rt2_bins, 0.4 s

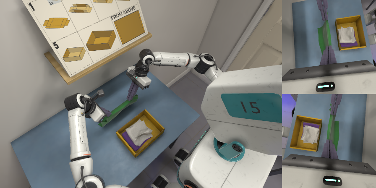R 549 4 177, 4 42 -90, 100 -8 0, 2. L 562 150 176, -4 -42 -91, -100 9 0, 2. Base. Camera 184 331 969, 36 -41 -84, -73 -68 2

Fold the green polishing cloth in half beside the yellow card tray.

0 123 91 160 128 128 128 255 123 91 160 128 128 128 254 128 128 128
